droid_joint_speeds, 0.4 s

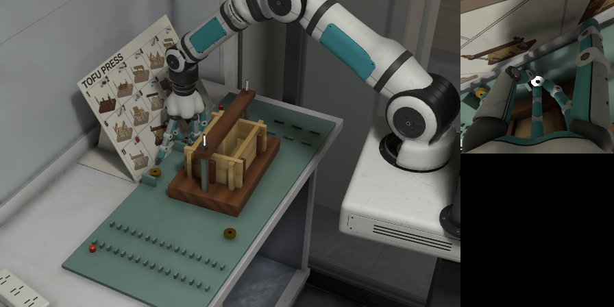R joints 17 58 77 0 45 160, 670 -186 814, 0 0 -100, -100 -5 0, 19, tips 0 -17 147, 97 -31 142, 11 15 147, -10 14 147, -100 -32 140. Torso joints 701. Base. Camera 10 1234 1960, 28 -74 -61, -94 -35 0

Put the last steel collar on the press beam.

[0.04, -0.48, 0.23, 0.00, 0.24, -0.07, 0.98, 0.000, 0.000, 0.000, 0.000, 0.000, 0.000, 0.000, 0.000, 0.000, 0.000, 0.000, 0.000, 0.000, 0.000, 0.000, 0.000, 0.000, 0.000, 0.000]
